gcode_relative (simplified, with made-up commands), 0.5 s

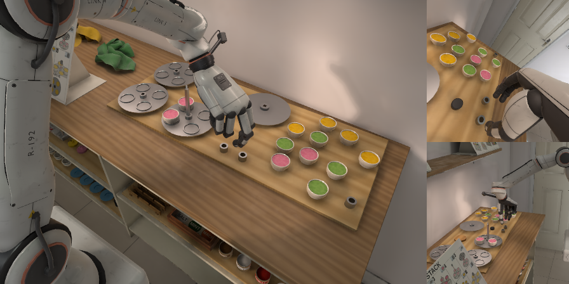R 588 -50 955, 0 1 -100, -18 -98 -1, 61, tips 21 25 177, 33 107 178, 9 107 178, -14 57 94, -31 56 84. Base. Camera 55 -348 1514, 60 39 -70, 55 -83 1

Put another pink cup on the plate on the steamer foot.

G91 G1 X30.7 Y-112.4 Z-13.4 A0.1 B-0.1 C4.5 S60.9
